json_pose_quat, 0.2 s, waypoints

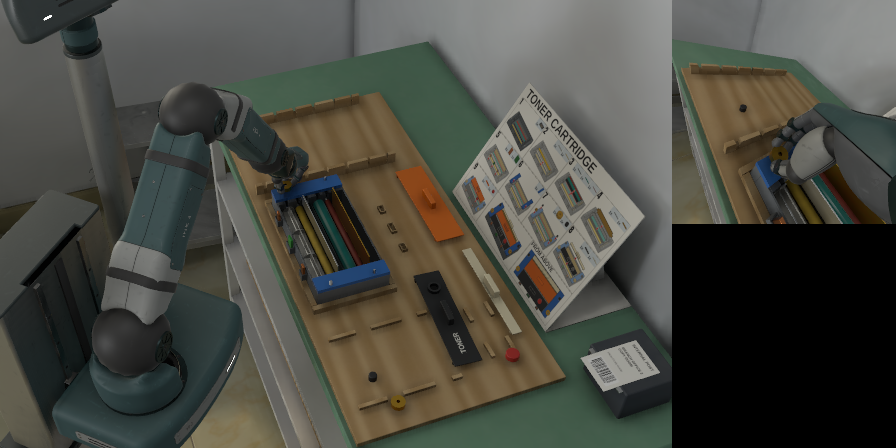R -1 620 81, -25 7 -97, 27 96 0, 16, tips 11 31 123, 25 60 125, 7 64 125. Base. Camera 675 -641 1386, -29 65 -71, 92 40 0
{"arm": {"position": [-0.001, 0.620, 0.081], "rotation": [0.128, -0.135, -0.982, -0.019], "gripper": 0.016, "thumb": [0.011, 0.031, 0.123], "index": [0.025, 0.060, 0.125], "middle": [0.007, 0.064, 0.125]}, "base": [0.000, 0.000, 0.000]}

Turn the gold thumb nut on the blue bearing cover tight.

{"arm": {"position": [0.002, 0.620, 0.081], "rotation": [0.137, -0.147, -0.979, -0.019], "gripper": 0.001, "thumb": [0.018, 0.045, 0.119], "index": [0.023, 0.054, 0.123], "middle": [0.006, 0.055, 0.122]}}
